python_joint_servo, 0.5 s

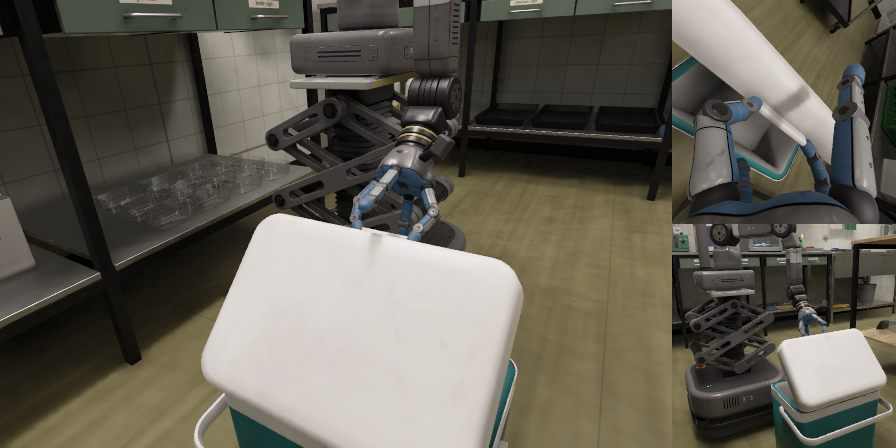R joints 44 81 97 48 -46 87, 249 -392 482, -1 -73 -68, -100 1 1, 63, tips 0 -39 122, 80 0 120, 0 38 123, -80 0 120. Torso joints 24. Camera 476 -857 729, -50 76 -41, 85 53 -5
arm.servo_j([0.769, 1.406, 1.691, 0.846, -0.796, 1.518])
arm.gripper.move(0.063)
arm.move_thumb(0.000, -0.039, 0.122)
arm.move_index(0.080, 0.000, 0.120)
arm.move_middle(0.000, 0.038, 0.123)
arm.move_ring(-0.080, 0.000, 0.120)
torso.move(0.024)

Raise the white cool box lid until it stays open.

arm.servo_j([0.934, 1.333, 1.490, 0.851, -0.689, 1.273])
arm.gripper.move(0.049)
arm.move_thumb(0.000, -0.014, 0.115)
arm.move_index(0.084, 0.000, 0.117)
arm.move_middle(0.000, -0.001, 0.106)
arm.move_ring(-0.084, 0.000, 0.117)
